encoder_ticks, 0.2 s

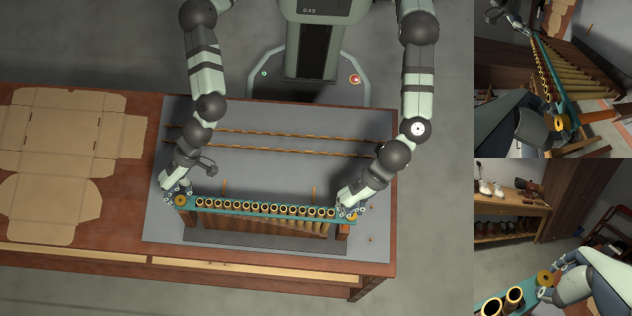R joints 127 20 37 61 57 -7 20, 694 -325 258, 36 19 -91, 47 -88 0, 15, tips 14 21 104, 14 59 105, 6 37 53, -8 36 47. L joints 128 -2 -3 57 -35 -27 -53, 696 94 259, 45 14 -88, -30 95 0, 16, tips 13 -19 104, 13 -58 106, 5 -38 53, -8 -36 47. Torso joints 679. Base. Camera 1066 -74 1664, -33 -8 -94, -10 99 -5
3490,2281,2465,2747,2694,1972,2272,15,14,21,104,14,59,105,6,37,53,-8,36,47,3504,2026,2016,2700,1651,1740,1449,16,13,-19,104,13,-58,106,5,-38,53,-8,-36,47,679,0,0,2048

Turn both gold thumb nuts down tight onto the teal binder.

3508,2322,2426,2741,2567,1879,2039,19,13,18,104,14,61,105,6,37,53,-8,36,47,3536,1974,2031,2734,1804,1738,1630,23,13,-14,104,13,-65,105,5,-37,56,-8,-35,50,679,0,0,2048
